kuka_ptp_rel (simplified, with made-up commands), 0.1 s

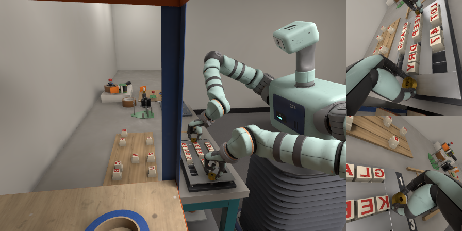R joints 129 37 -112 108 114 -100 174, 519 -80 40, 0 0 -100, 67 -74 0, 11, tips 14 23 104, 13 57 105, 6 38 53. L joints 91 81 -79 119 97 -47 25, 520 173 40, 0 0 -100, -64 77 0, 11, tips 13 -24 104, 13 -57 105, 5 -37 54. Torso joints 137. Base. Camera 744 680 470, -15 -92 -37, -99 16 2

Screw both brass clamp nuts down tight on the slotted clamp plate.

R: PTP_REL {A1 1.08, A2 -0.88, A3 -1.49, A4 -0.44, A5 0.51, A6 1.63, A7 -0.13}
R: GRIP(0.0)
R: SET_thumb({thumb_x 0.0, thumb_y -3.2, thumb_z 1.3})
R: SET_index({index_x -0.6, index_y 4.1, index_z 2.1})
L: PTP_REL {A1 -0.33, A2 -0.01, A3 0.07, A4 -0.12, A5 0.48, A6 0.27, A7 -1.22}
L: GRIP(0.0)
L: SET_thumb({thumb_x 0.1, thumb_y 4.9, thumb_z 1.8})
L: SET_index({index_x -0.8, index_y -5.0, index_z 2.1})
SET_torso({t1 0.9})
